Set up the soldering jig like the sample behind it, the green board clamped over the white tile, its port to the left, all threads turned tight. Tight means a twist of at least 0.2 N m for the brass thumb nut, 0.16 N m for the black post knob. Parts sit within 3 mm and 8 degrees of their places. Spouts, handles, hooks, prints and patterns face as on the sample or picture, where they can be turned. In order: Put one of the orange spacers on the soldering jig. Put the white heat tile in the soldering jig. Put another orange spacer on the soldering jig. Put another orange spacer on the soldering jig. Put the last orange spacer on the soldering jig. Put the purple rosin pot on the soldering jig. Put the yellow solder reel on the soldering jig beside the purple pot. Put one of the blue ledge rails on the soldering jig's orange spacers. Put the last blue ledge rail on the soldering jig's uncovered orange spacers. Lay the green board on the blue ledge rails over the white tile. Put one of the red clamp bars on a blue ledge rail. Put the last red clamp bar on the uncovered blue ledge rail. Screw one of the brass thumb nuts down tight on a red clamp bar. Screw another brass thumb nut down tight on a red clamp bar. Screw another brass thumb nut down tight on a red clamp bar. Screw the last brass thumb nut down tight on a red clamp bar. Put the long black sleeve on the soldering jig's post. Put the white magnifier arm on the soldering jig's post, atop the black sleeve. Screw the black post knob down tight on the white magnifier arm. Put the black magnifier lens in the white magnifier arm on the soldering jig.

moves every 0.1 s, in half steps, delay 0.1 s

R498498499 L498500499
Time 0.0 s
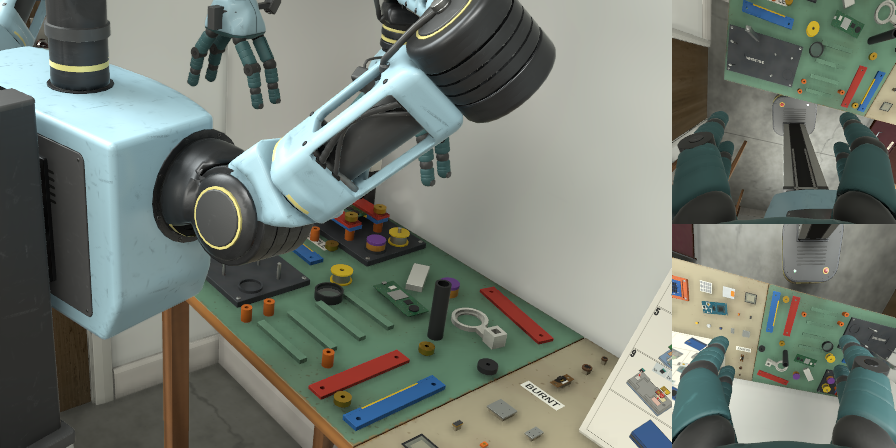C527 R525597491500600500422500562112t519434631i519566631m481566631r481434631e532542414 L470597549500600500579500438112t519566631i519434631m481434631r481566631e396555563

R498494499 L498494499
R498480499e500482503 L498480499e502482501
R497462498e500462503 L497460498e500464500
R497444498e499446502 L497442498e500446500
R497432498e499440502 L497432498e501440498
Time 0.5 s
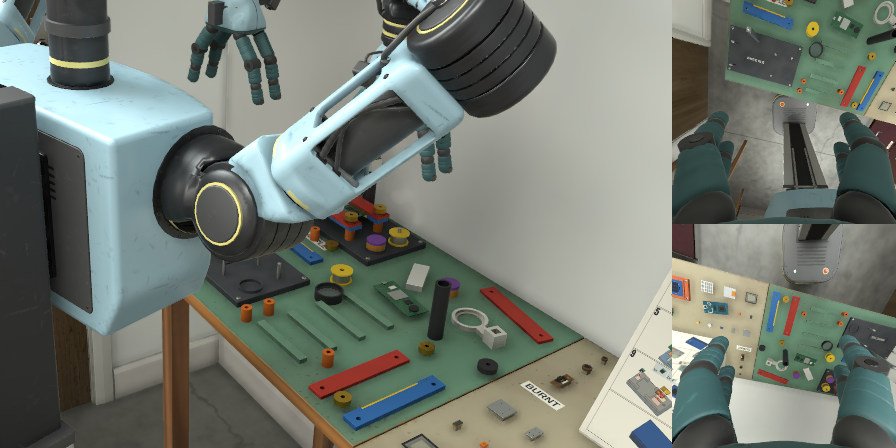C527 R525594491500600500422500562112t519434631i519566631m481566631r481434631e532540414 L470595549500600500579500438112t519566631i519434631m481434631r481566631e396553563

R498432499e498440503 L498432499e501440498
R498438499e500442503 L498440499e503444500
R498454499e503444502 L498454499e500448503
R498472499 Le500464503
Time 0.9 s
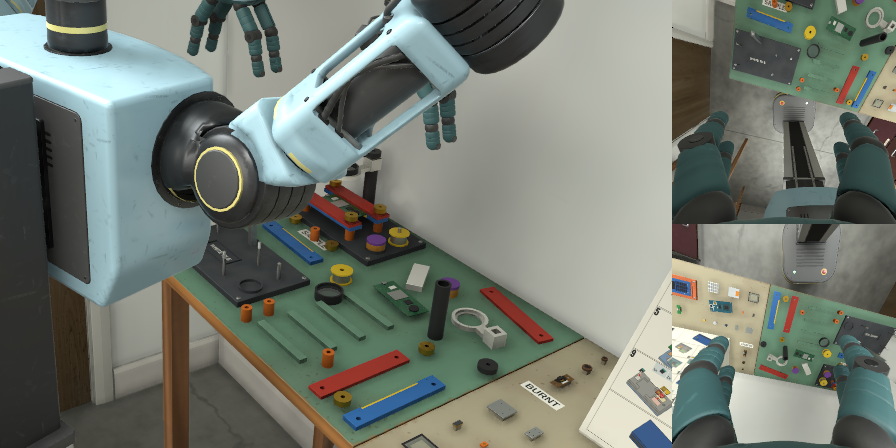C527 R525584491500600500422500562112t519434631i519566631m481566631r481434631e531531414 L470584549500600500579500438112t519566631i519434631m481434631r481566631e396544563

hold
hold
hold
hold
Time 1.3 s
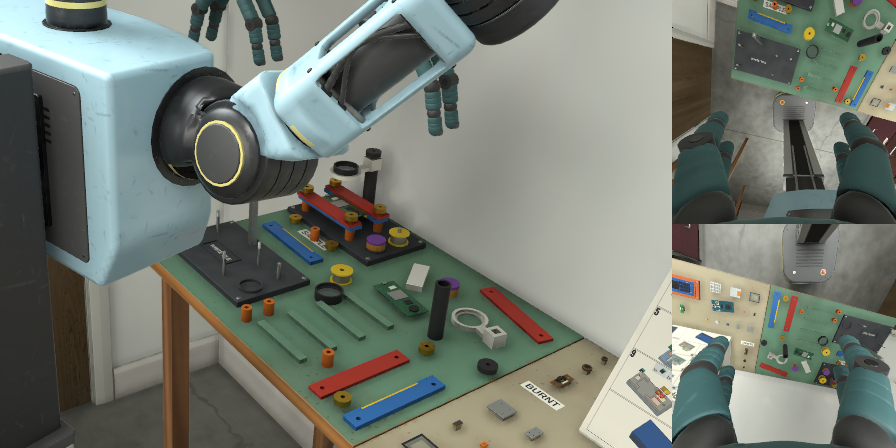C527 R525581491500600500422500562112t519434631i519566631m481566631r481434631e532526414 L470581549500600500579500438112t519566631i519434631m481434631r481566631e396539563

B503503501
B509510504
B518520509
B526530513
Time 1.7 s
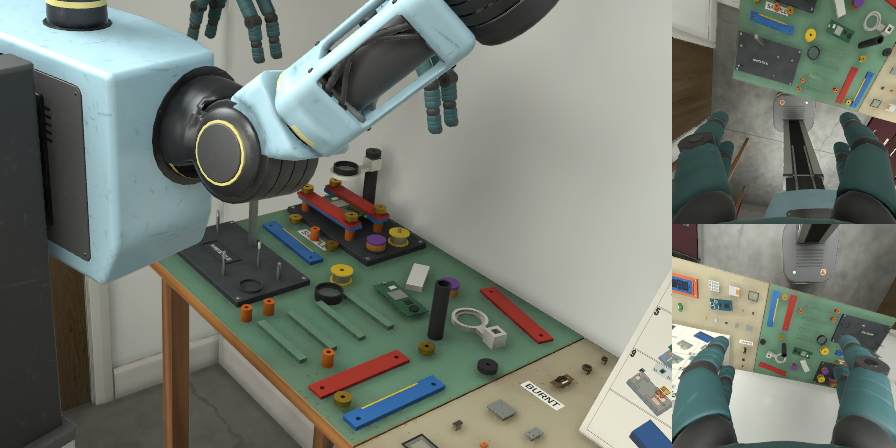C527 R525581493499600501421499561112t519434631i519566631m481566631r481434631e532526417 L469581551500600500579500439112t519566631i519434631m481434631r481566631e395539565

B534539516
B539545519
L496500505 B542548521
B542549521
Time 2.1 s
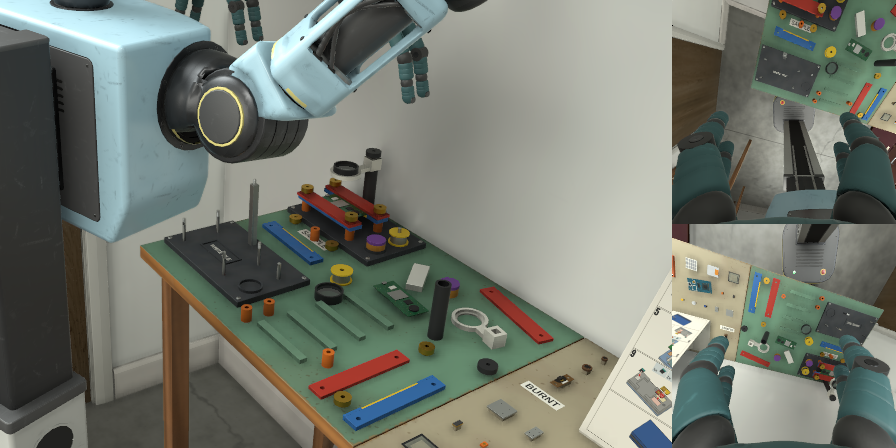C527 R518581522500600500418500557112t519434631i519566631m481566631r481434631e529526442 L459581577500600500582500443112t519566631i519434631m481434631r481566631e386539584

B540547519
B537543518
B532536516
B525528512
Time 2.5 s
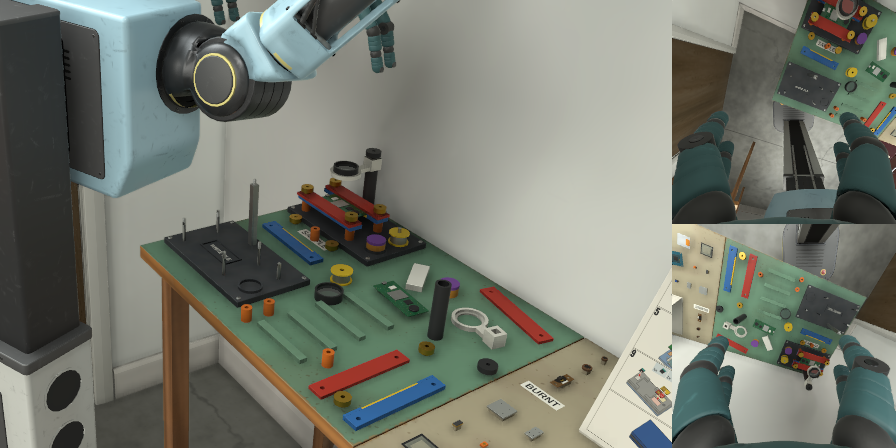C527 R509581552500600500415500553112t519434631i519566631m481566631r481434631e524526473 L447581603500600500585500448112t519566631i519434631m481434631r481566631e373539606

B516518508
B507508504
hold
hold
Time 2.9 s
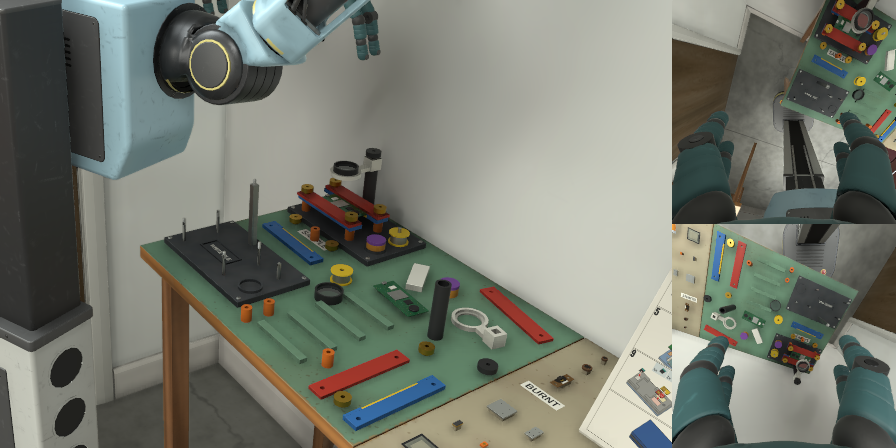C527 R505581562500600499414500551112t519434631i519566631m481566631r481434631e522526486 L442581613500600499586499450112t519566631i519434631m481434631r481566631e367539616

hold
hold
hold
hold
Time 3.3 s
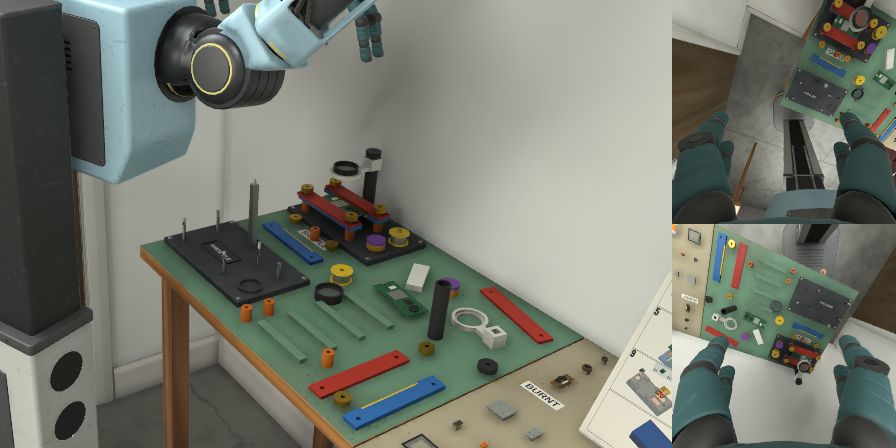C527 R506581561500600500414500551112t519434631i519566631m481566631r481434631e522526486 L443581611500600500586500449112t519566631i519434631m481434631r481566631e367539616

hold
hold
hold
hold
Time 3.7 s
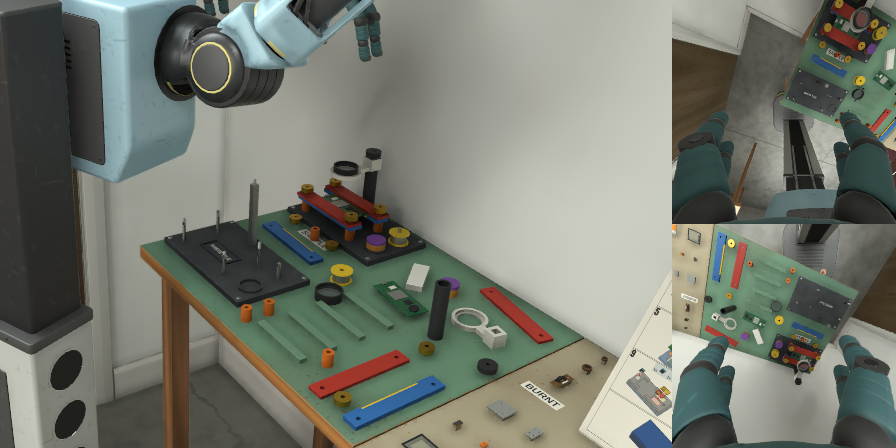C527 R506581561500600500414500551112t519434631i519566631m481566631r481434631e522526486 L442581611500600500586500449112t519566631i519434631m481434631r481566631e367539616

hold
R512512497500498500500t500504500i500496500m500496500r500504500
R530526491501494498500t500512500i500488500m500488500r500512500
R556550483503488500500
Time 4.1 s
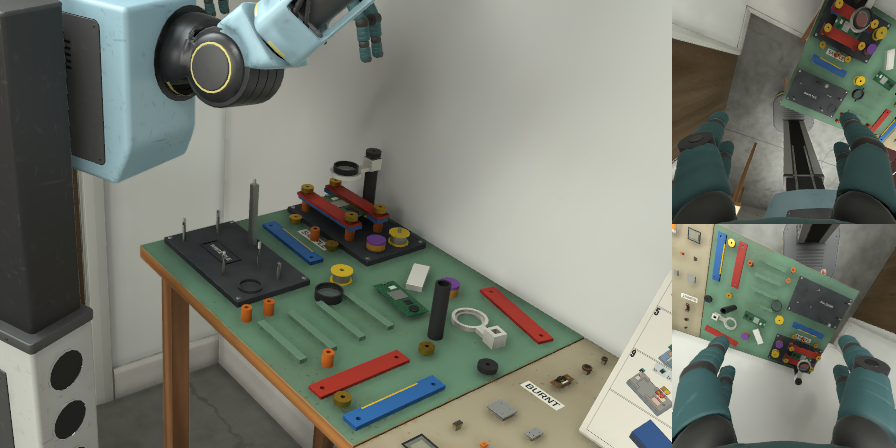C527 R506582561500600500414500550112t519436631i519564631m481564631r481436631e522526486 L442581612500600500586500449112t519566631i519434631m481434631r481566631e367539616

R577570477504484498500t500511500i500489500m500489500r500511500
R593592469505478497500t500511499i500490499m500490499r500510499
R598608463507472495500t500511500i500489500m500489500r500511500e552598450
R593620453507468495500t500511500i500489500m500489500r500511500e551622438
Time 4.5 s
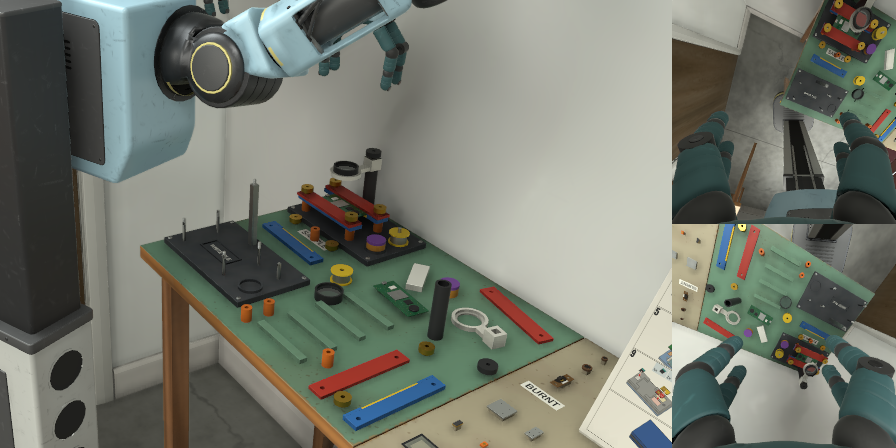C527 R519593558500600502409499542083t519451631i519550631m481550631r481450631e528534482 L442581612500600500586500449112t519566631i519434631m481434631r481566631e367539616

R582626448507466495500t500512500i500488500m500488500r500512500
R562620447507466495500t500512500i500489500m500489500r500511500e537684437
R543610452507466495500t500512500i500489500m500489500r500511500e523742455 Le502502501
R528604455508468496500t500512500i500488500m500488500r500512500e494764469
